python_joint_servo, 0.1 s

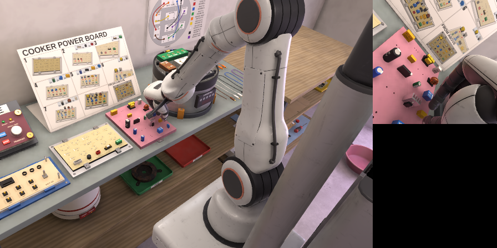R joints 13 11 136 -143 17 114, 556 -165 40, 3 -37 -93, 100 -5 6, 3, tips 22 49 177, 23 84 178, 9 62 105, -14 57 94, -30 56 84. Torso joints 471. Base. Camera -111 488 780, 49 -60 -64, -69 -71 15
arm.servo_j([0.235, 0.193, 2.375, -2.496, 0.299, 1.995])
arm.gripper.move(0.003)
arm.move_thumb(0.022, 0.049, 0.177)
arm.move_index(0.023, 0.084, 0.178)
arm.move_middle(0.009, 0.062, 0.105)
arm.move_ring(-0.014, 0.057, 0.094)
arm.move_little(-0.030, 0.056, 0.084)
torso.move(0.471)
base.move(0.000, 0.000, 0.000)

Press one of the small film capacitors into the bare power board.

arm.servo_j([0.233, 0.195, 2.375, -2.499, 0.303, 1.997])
arm.gripper.move(0.002)
arm.move_middle(0.008, 0.062, 0.105)
arm.move_ring(-0.014, 0.057, 0.093)
arm.move_little(-0.030, 0.055, 0.084)
